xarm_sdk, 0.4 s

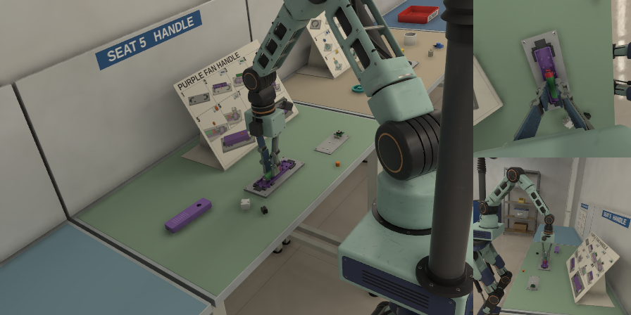R 504 -162 43, 0 0 -100, -100 1 0, 17. Base. Camera -246 725 785, 60 -61 -51, -76 -63 -14
arm.set_servo_cartesian([503.7, -162.2, 43.4, -179.8, -0.1, -90.4])
arm.set_gripper_position(105)
base.move(0.0, 0.0, 0.0)

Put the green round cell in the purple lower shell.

arm.set_servo_cartesian([502.3, -162.9, 34.2, -180.0, -0.1, -90.4])
arm.set_gripper_position(0)
base.move(-0.1, 0.0, 0.0)
